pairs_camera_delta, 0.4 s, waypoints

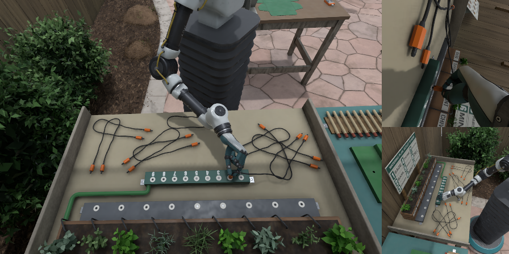R 147 165 716, -27 95 -14, 92 22 -31, 0, tips 12 44 123, 16 60 125, 7 45 63, -10 42 56, -22 42 51. Base. Camera 758, -4 -56 -83

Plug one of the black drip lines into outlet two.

position x=-5 y=+7 z=+14 rotation rx=+0.6 ry=-0.1 rz=+0.3 grip=+1 thumb thumb_x=+5 thumb_y=+10 thumb_z=-3 index index_x=+2 index_y=-11 index_z=-4 middle middle_x=+0 middle_y=+0 middle_z=+1 ring ring_x=-1 ring_y=+0 ring_z=+0 little little_x=+1 little_y=-1 little_z=+1 | base forward=+0 left=+0 turn_left=+0.0
